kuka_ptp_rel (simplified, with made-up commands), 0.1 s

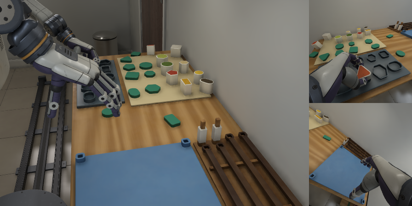R joints 54 116 -37 131 -81 61 -154, 369 -414 274, 0 0 -100, 100 0 0, 96, tips 15 -12 123, 21 106 124, 4 106 125, -13 107 122, -28 104 102. L joints 61 97 -93 138 45 -20 74, 372 250 62, 2 -55 -84, -100 1 -2, 36, tips 16 -20 124, 24 -72 125, 5 -70 124, -10 -43 56, -22 -42 51. Torso joints 617. Base. Camera 396 -931 582, 18 84 -51, 98 -22 -1

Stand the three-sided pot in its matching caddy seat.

R: PTP_REL {A1 0.04, A2 0.04, A3 -0.08, A4 -0.05, A5 0.05, A6 -0.04, A7 -0.10}
L: PTP_REL {A1 -0.03, A2 -0.08, A3 -0.04, A4 -0.08, A5 -0.18, A6 0.02, A7 0.13}
L: GRIP(20.5)
L: SET_index({index_x 0.3, index_y -1.6, index_z 1.2})
L: SET_middle({middle_x -1.0, middle_y 0.3, middle_z -0.3})
